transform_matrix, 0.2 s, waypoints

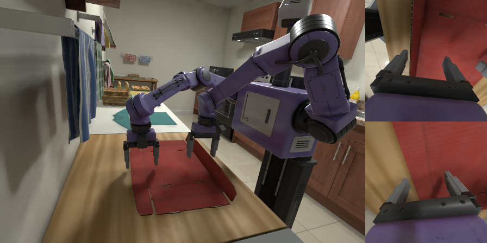R 600 8 32, -7 0 -100, -100 3 7, 90. L 375 23 63, 1 0 -100, 100 -3 1, 90. Base. Camera 690 623 393, -33 -90 -30, -94 31 11
right matrix: -0.025 -0.997 -0.068 0.600 -1.000 0.025 0.001 0.008 0.001 0.068 -0.998 0.032; gripper: 0.090
left matrix: 0.032 0.999 0.009 0.375 1.000 -0.032 -0.001 0.023 0.000 0.009 -1.000 0.063; gripper: 0.090
base: 0.000 0.000 0.000

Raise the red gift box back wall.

right matrix: -0.025 -0.997 -0.067 0.602 -1.000 0.025 0.001 0.009 0.001 0.067 -0.998 0.027; gripper: 0.089
left matrix: 0.032 0.999 0.009 0.382 0.999 -0.032 -0.001 0.022 -0.001 0.009 -1.000 0.045
